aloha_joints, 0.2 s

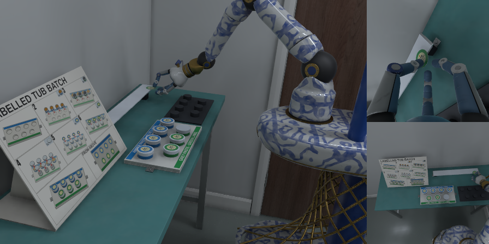R joints 33 48 2 103 -47 -29 -156, 658 -249 62, 80 -5 -59, -59 3 -80, 21, tips 0 -19 146, 16 9 146, -16 9 147. Torso joints 501. Base. Camera 308 1246 578, 14 -91 -40, -98 -18 6
[0.572, 0.841, 0.043, 1.803, -0.813, -0.510, -2.730, 0.15, 0.000, -0.019, 0.146, 0.016, 0.009, 0.146, -0.016, 0.009, 0.147, 0.501, 0.000, 0.000, 0.000]

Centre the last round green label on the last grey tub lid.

[0.544, 0.860, 0.018, 1.770, -0.817, -0.518, -2.700, 0.08, 0.000, -0.015, 0.146, 0.012, 0.007, 0.146, -0.011, 0.006, 0.147, 0.500, 0.000, 0.000, 0.000]
